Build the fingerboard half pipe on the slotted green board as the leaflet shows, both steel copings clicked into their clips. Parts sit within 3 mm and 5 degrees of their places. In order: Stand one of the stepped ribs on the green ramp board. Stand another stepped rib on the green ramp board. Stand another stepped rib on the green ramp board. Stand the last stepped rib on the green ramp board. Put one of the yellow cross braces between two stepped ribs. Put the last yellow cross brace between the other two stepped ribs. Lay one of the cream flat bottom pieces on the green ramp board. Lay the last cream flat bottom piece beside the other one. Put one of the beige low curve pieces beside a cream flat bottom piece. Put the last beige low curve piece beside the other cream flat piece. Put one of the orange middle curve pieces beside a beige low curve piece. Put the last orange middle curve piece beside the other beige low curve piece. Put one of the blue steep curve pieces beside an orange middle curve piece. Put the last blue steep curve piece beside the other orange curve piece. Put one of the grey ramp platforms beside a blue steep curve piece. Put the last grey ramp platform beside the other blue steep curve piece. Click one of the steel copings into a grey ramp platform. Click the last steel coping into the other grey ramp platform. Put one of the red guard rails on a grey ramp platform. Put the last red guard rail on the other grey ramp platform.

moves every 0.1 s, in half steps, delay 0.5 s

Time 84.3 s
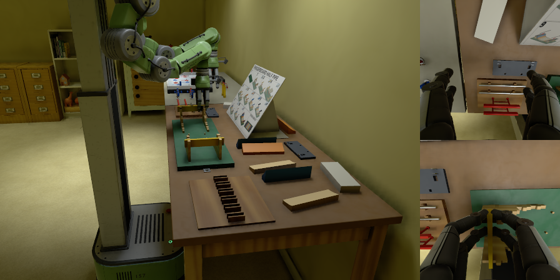C522 R491593602500600500516500401002t519491645i518509645m482509645r482491646e447539539 L503580676500600500516500401126t518574647i518426647m482426647r482574647e441537635

R499506499
R499506499
hold
hold
hold
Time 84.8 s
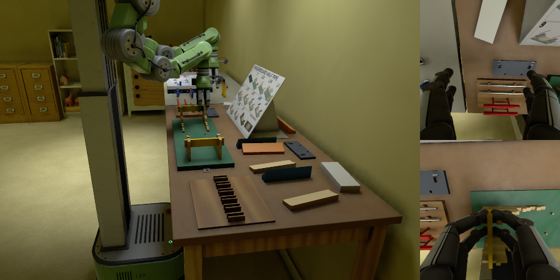C522 R491593602500600500516501401002t519491645i518509645m482509645r482491646e447539539 L503580676500600500516500401126t518574647i518426647m482426647r482574647e441537635

Lt500502499i500498499m500498499r500502499
Lt500509496i500491496m500491496r500509496
Lt500518488i500481489m500481489r500519489
Lt500523483i500476484m500476484r500524484
Rt499528482i500460470m500459469 Lt500520484i500479485m500479485r500521485
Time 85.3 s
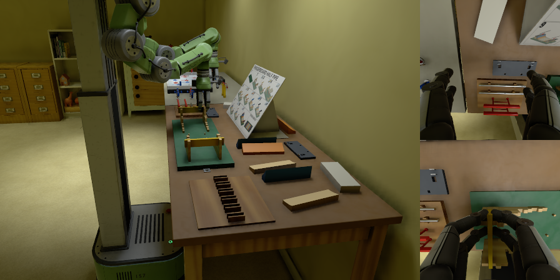C522 R491594602499600500517500401002t519491645i518509645m482509645r482491646e448540539 L503580676500600500516500401126t518574647i518426647m482426647r482574647e441537635

Lt500511490
hold
hold
hold
Rt500515492i500477488m500477487r500524488 L507502501500516500500t500495504i500506504m500506504r500494504
